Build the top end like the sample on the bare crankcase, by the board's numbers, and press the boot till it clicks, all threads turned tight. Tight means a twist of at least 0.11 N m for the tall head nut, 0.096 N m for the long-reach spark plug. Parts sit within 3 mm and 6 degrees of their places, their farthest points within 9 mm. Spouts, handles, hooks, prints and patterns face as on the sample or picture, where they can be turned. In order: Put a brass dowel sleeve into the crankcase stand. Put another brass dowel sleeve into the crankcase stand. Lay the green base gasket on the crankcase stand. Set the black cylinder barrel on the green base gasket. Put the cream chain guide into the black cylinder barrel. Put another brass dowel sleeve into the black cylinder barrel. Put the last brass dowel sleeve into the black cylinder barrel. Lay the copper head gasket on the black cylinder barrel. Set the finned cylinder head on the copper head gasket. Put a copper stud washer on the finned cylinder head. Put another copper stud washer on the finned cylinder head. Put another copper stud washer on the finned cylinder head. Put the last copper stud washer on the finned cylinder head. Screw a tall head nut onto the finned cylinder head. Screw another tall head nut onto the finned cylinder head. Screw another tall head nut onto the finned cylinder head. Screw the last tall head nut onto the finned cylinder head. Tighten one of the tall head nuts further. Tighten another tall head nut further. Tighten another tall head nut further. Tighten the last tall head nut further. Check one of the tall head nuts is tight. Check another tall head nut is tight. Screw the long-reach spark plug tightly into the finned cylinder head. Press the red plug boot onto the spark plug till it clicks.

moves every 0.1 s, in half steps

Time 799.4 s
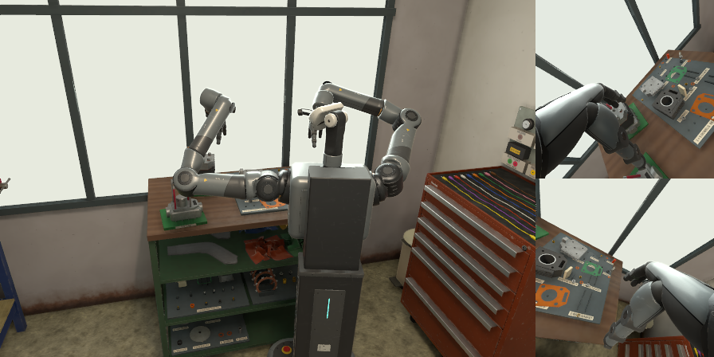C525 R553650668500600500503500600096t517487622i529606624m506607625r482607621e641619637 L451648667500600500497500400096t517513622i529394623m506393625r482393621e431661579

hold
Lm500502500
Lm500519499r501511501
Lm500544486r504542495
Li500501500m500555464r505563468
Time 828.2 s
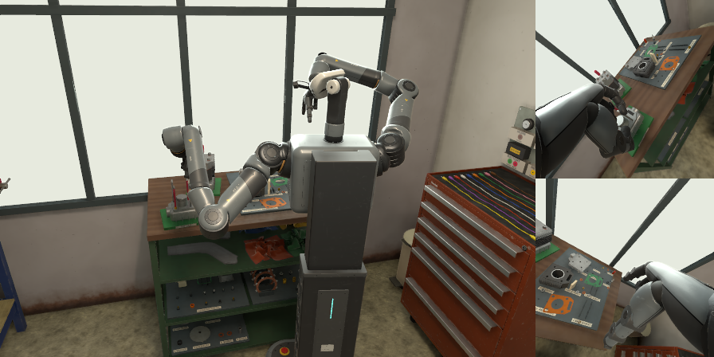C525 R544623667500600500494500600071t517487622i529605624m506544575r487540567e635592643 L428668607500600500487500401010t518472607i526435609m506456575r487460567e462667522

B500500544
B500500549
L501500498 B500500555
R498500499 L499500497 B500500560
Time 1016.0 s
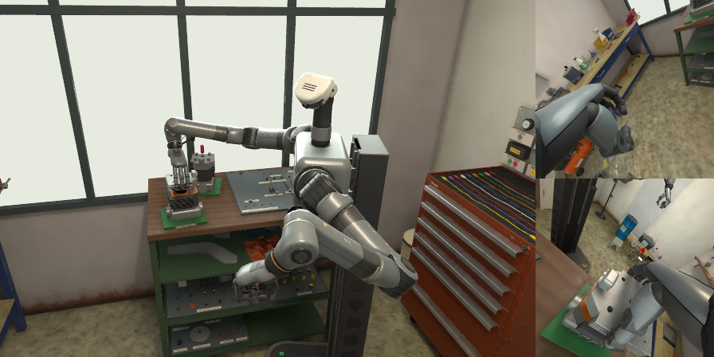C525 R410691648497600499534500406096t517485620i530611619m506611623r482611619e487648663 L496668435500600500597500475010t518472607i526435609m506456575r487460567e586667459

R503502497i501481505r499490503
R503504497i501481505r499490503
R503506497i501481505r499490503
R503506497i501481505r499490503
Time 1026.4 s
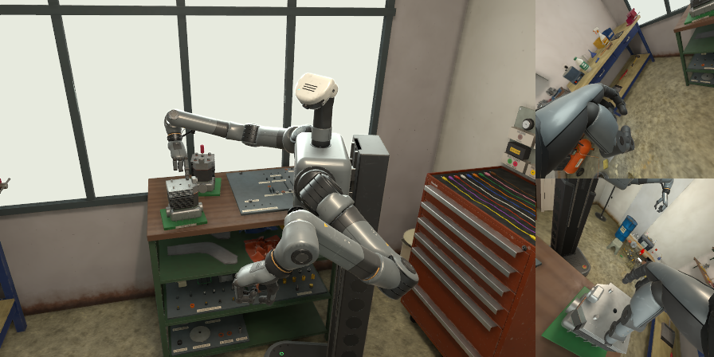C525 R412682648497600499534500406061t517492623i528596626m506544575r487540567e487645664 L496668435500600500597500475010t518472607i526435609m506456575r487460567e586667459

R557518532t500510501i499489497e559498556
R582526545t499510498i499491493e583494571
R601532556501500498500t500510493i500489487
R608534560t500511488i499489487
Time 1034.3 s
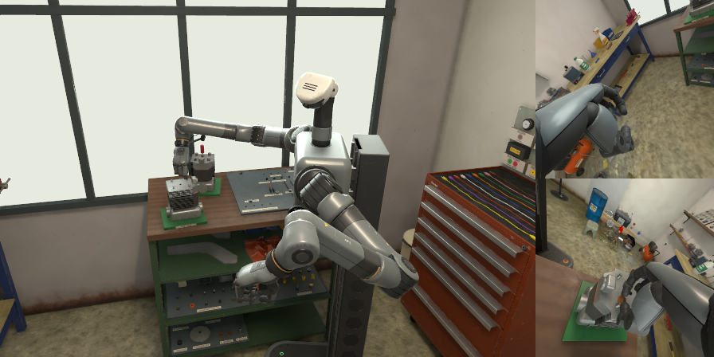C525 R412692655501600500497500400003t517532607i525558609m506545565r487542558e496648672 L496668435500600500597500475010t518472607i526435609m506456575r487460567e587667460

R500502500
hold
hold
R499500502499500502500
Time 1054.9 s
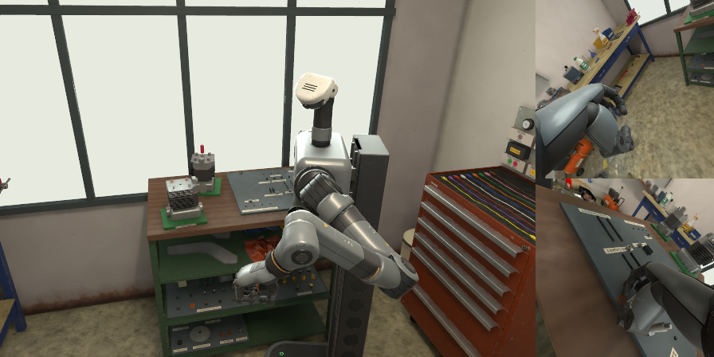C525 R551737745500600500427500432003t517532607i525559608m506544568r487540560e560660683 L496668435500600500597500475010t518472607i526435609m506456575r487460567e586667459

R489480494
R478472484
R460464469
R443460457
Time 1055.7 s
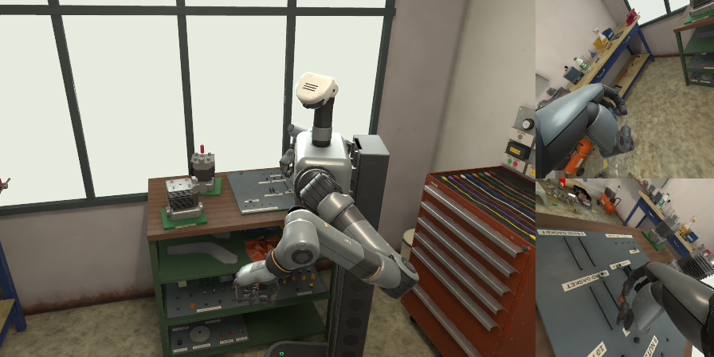C525 R528722729500600501426501433003t517532607i525559609m506544565r487541559e585662672 L496668435500600500597500475010t518472607i526435609m506456575r487460567e586667459

R396456426
R398460427499502502500e503500499
R398460427e494498506
R398460427499502502500e483500511
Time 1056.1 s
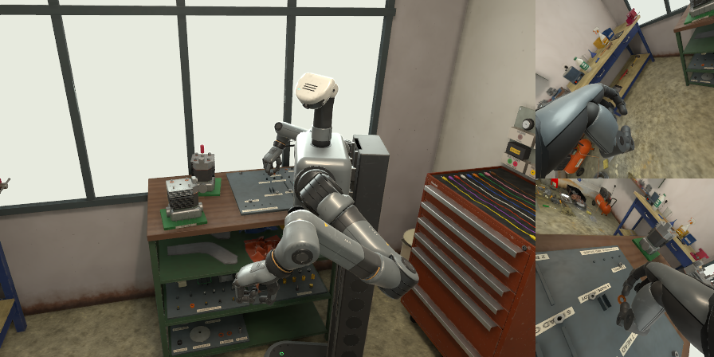C525 R507712713500600501425501433003t517532607i525559609m506544565r487541559e586662671 L496668435500600500597500475010t518472607i526435609m506456575r487460567e587667459

R398460429e475498517
R396460428499502502500
R398462427
R396462426
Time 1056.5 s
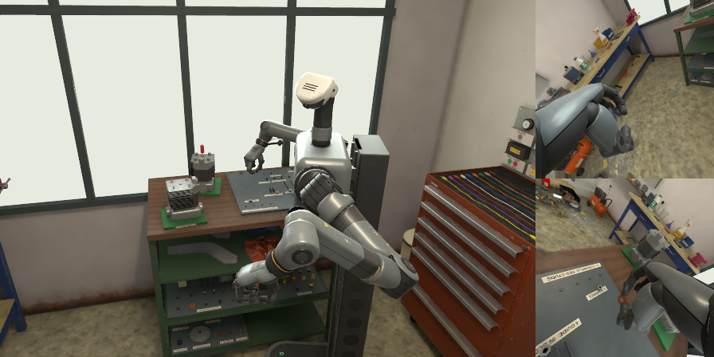C525 R485704697500600501425501434003t517532607i525559609m506544565r487541559e579661675 L496668435500600500597500475010t518472607i526435609m506456575r487460567e587667459

R398464427499502502500
R400464428e438482532
R398464427499502502500e431474534
R398466429
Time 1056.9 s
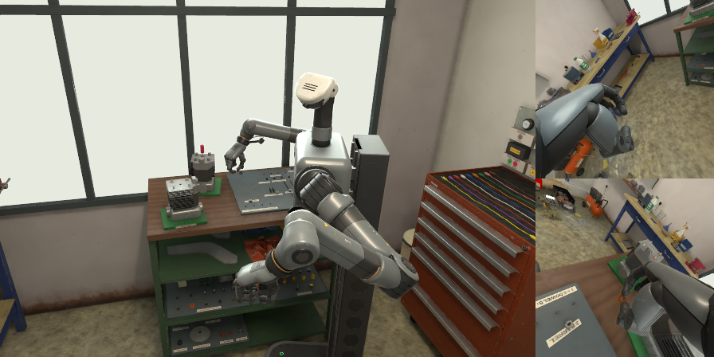C525 R463696681501600500424501435003t517532607i525559609m506544565r487541559e566657683 L496668435500600500597500475010t518472607i526435609m506456575r487460567e587667459

R398466429499502502500
R396466428
R396468426501502503500
R396472426
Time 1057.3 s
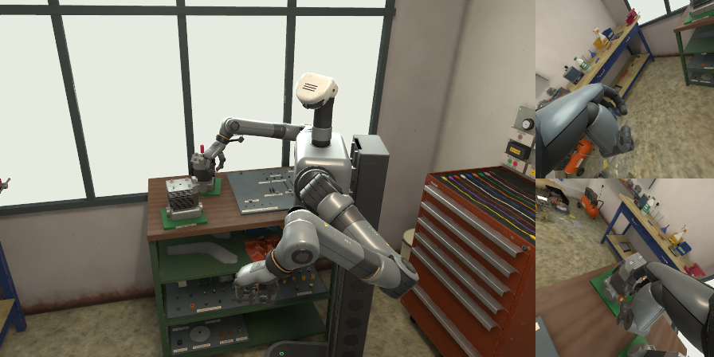C525 R441689665501600500423501436003t517532607i525559609m506544565r487541559e546650687 L496668435500600500597500475010t518472607i526435609m506456575r487460567e586667459

R394474428499502502500
R392476427499504504500
R393484425
R394494426
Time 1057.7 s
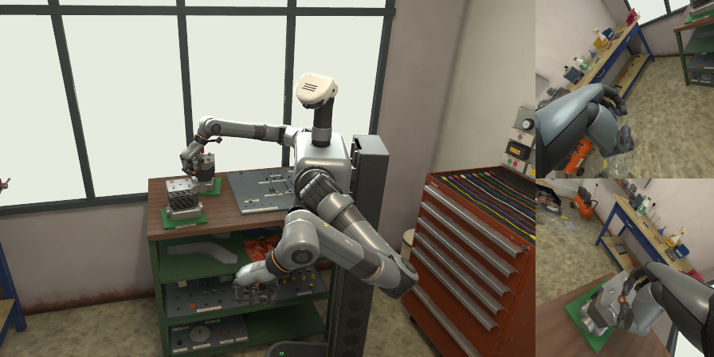C525 R419684649501600500422501437003t517532607i525559609m506544565r487541559e522652684 L496668435500600500597500475010t518472607i526435609m506456575r487460567e586667459

R403510431
R424532444
R451542464t500503499i500496498r500501499
R479536487
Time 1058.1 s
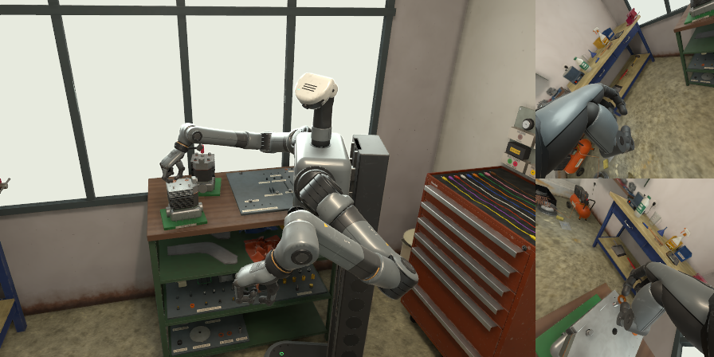C525 R402689636501600500422501437003t517532607i525559609m506544565r487542559e505657675 L496668435500600500597500475010t518472607i526435609m506456575r487460567e587667459

R496524501
R501516503
R499508502500502500500
hold
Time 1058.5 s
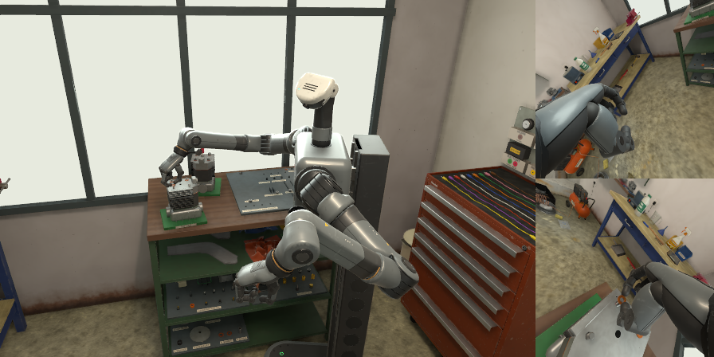C525 R401692636500600500422500438003t517532607i525559608m506544565r487542558e505659674 L496668435500600500597500475010t518472607i526435609m506456575r487460567e586667459

hold
hold
R502500501
R502500501503500499500
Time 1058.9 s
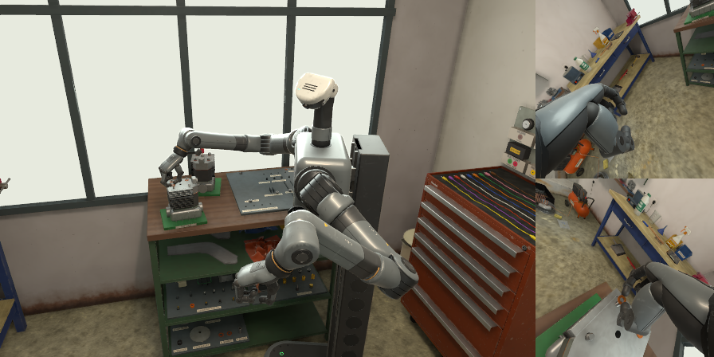C525 R401693636500600500422500438003t517532607i525559608m506544565r487542558e505659674 L496668435500600500597500475010t518472607i526435609m506456575r487460567e586667459

R503500503505500498500
R501502503
R502506501503500499500
R500510500
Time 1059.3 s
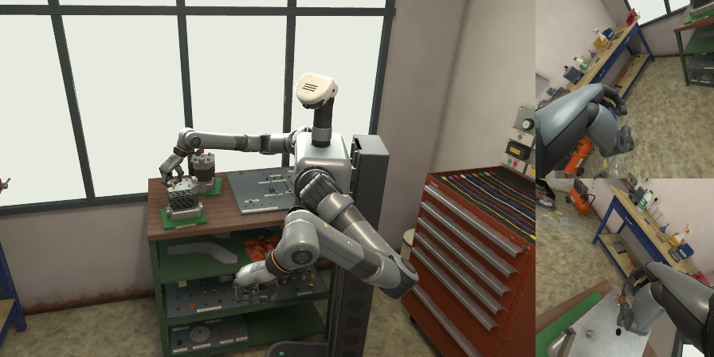C525 R402693637501600503422503438003t517532607i525559608m506544565r487542558e504659674 L496668435500600500597500475010t518472607i526435609m506456575r487460567e586667459

R500512500
R500512500
R500512500
R500508500t501503500i500497499
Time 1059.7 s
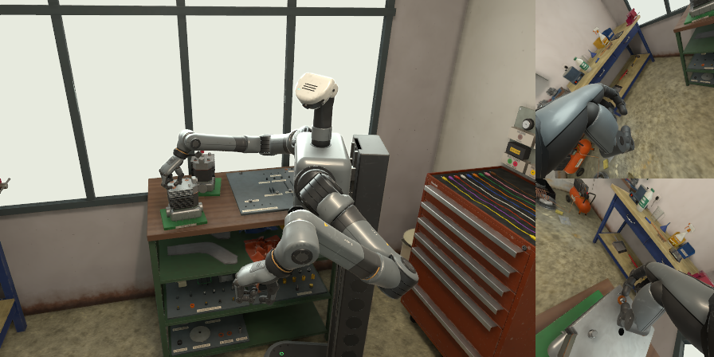C525 R402696637502600503422503438003t516532607i525558608m506544565r487542558e504659673 L496668435500600500597500475010t518472607i526435609m506456575r487460567e586667459

R502504501t501502500i500498499m500500501r500499501
Rm500500502r500499502
hold
Rm500500502r500500502
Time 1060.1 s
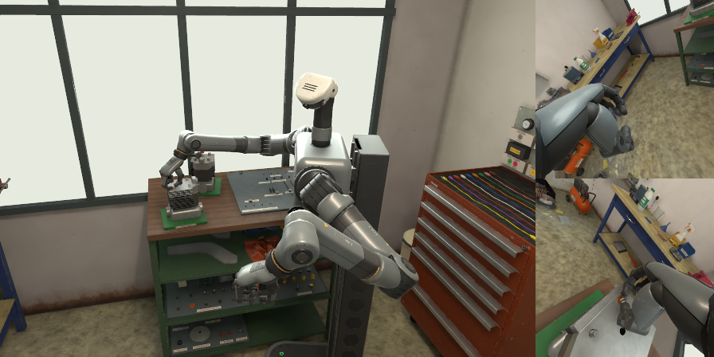C525 R402696637502600503422503438003t516532608i525558608m506544567r487541560e505660673 L496668435500600500597500475010t518472607i526435609m506456575r487460567e586667459

Rt501501500i500499500m500500501r500500501
Rt500501500i500500501m500500499r500500499
Rt500499500i500501500
Rt500498500i500502500
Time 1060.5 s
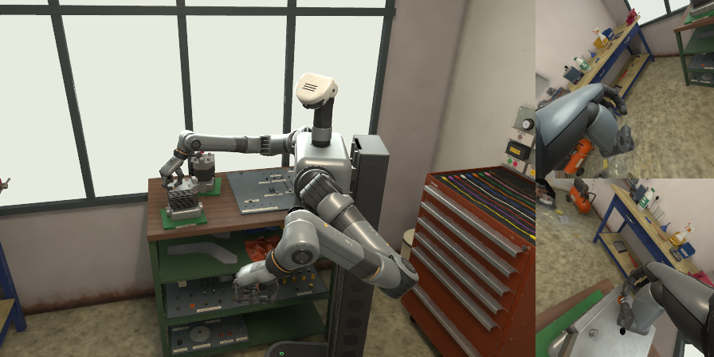C525 R402696637502600503422503438003t516532608i525559609m506544567r487541559e505660673 L496668435500600500597500475010t518472607i526435609m506456575r487460567e586667459

Rt500497500i500503500
Rt500496500i500505500m500500502r500500502
hold
Ri500503500m500500503r500499502
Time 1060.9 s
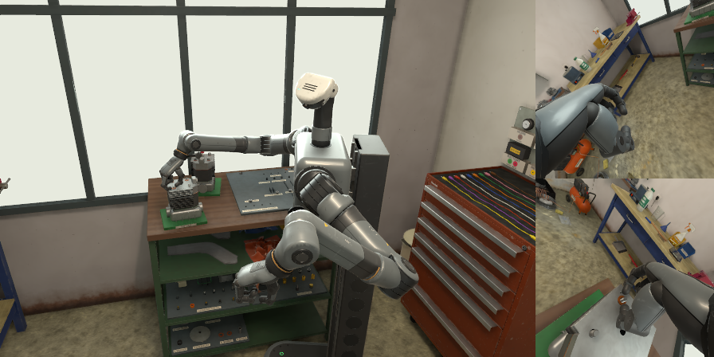C525 R402696637502600503422503438008t516529608i525563609m506544568r487541560e505660673 L496668435500600500597500475010t518472607i526435609m506456575r487460567e586667459

Rt501499500m500500504r500499504
Ri500501500
hold
Rm500500501
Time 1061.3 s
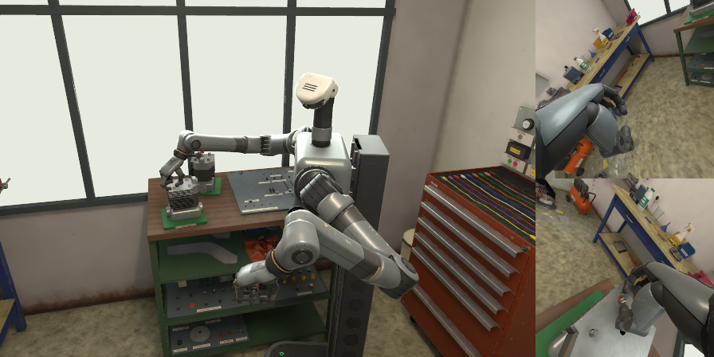C525 R402696637502600503422503438010t517528608i526565609m506544572r487540564e505660673 L496668435500600500597500475010t518472607i526435609m506456575r487460567e586667459

R500498500m500500501r500500501
R500494500
R500488500m500500502r500500501
R500484500r500500501
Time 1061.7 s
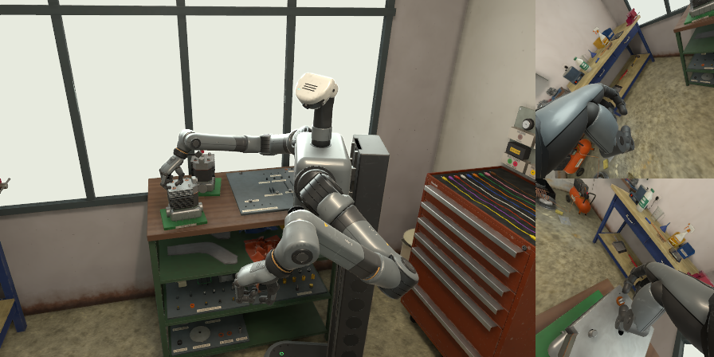C525 R402695637501600503422503438011t517527608i526565609m506544573r487540565e504659674 L496668435500600500597500475010t518472607i526435609m506456575r487460567e586667459

R500478500r500500501
R503470503m500500501r500500501
R517462518500504500500
R538458543500508500500
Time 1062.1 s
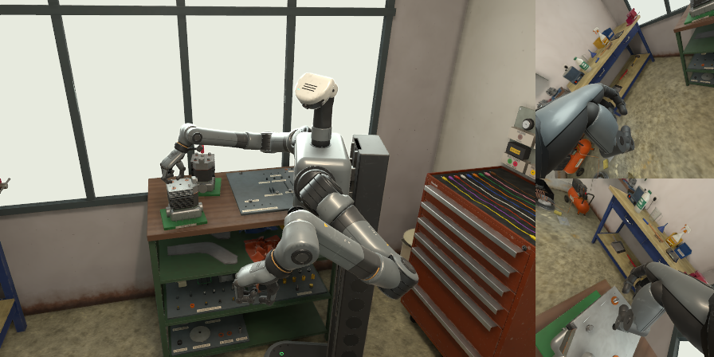C525 R404688639501600503420503440011t517527608i526565609m506544575r487540566e505657675 L496668435500600500597500475010t518472607i526435609m506456575r487460567e587667459

R561466568498514499500
R578482586498522499500
R584498594500526500500
R584508594500528500500
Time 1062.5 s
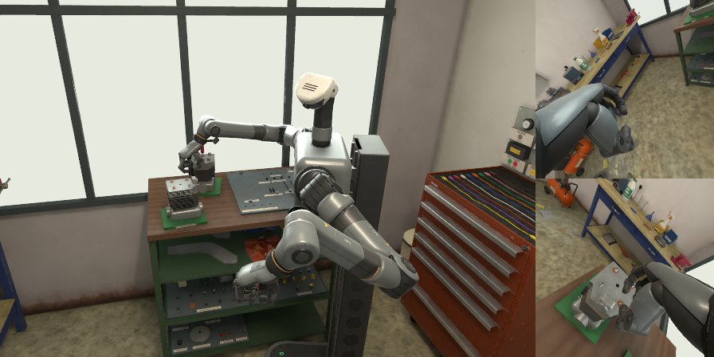C525 R421685658501600502411502454011t517527608i526565609m506544575r487540566e524651685 L496668435500600500597500475010t518472607i526435609m506456575r487460567e586667459

R584514594500528500500
R583518592500528500500
R583522592501530498500e599492502
R583526592499530497500
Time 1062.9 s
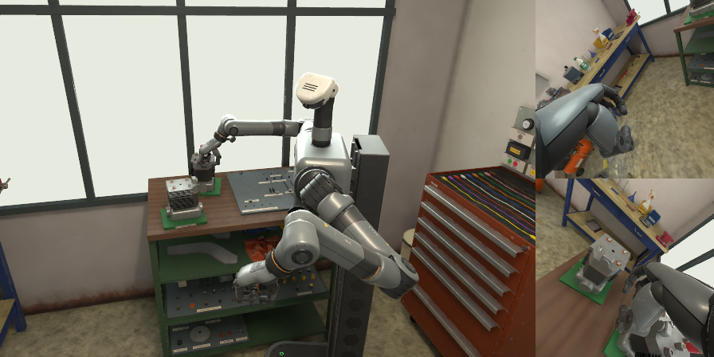C525 R436688676501600502404501471011t517527608i526565609m506544575r487540566e548645688 L496668435500600500597500475010t518472607i526435609m506456575r487460567e586667459

R584530594498530499500
R584530594501530498500
R586532595501530498500
R586532595501530498500
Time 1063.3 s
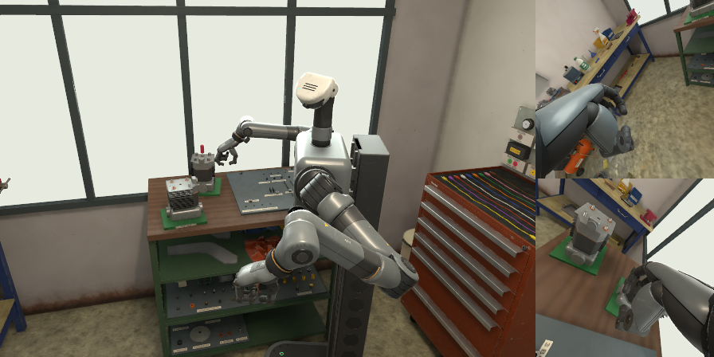C525 R454694695501600501400501493011t517527608i526565609m506544575r487540566e565652684 L496668435500600500597500475010t518472607i526435609m506456575r487460567e587667459

R586534595501530498500
R584534594500530500500
R583534592500530500500e546512476
R585534592501530498500
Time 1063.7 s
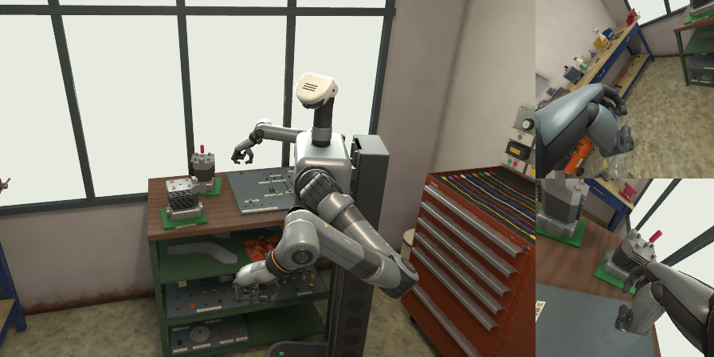C525 R474702718501600500402501518011t517527608i526565609m506544575r487540566e578656678 L496668435500600500597500475010t518472607i526435609m506456575r487460567e587667459

R583534592503530499500
R581534589502530501500
R581534589500528500500
R583534592500528500500
